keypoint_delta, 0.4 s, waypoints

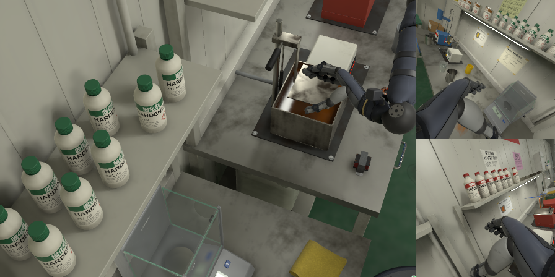R 184 955 841, -89 44 16, 4 -27 96, 87, tips 15 -5 124, 21 97 125, 4 99 125, -12 99 122, -28 99 105. L 264 1086 355, -58 43 69, 75 -4 66, 96, tips 15 12 123, 21 -106 124, 4 -106 125, -13 -107 122, -28 -104 102. Camera 2306, -5 80 59, 100 6 0

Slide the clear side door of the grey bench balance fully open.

R471510515526513497490527423t500520500i500481500m500481500r500481500l500485504 L500500500
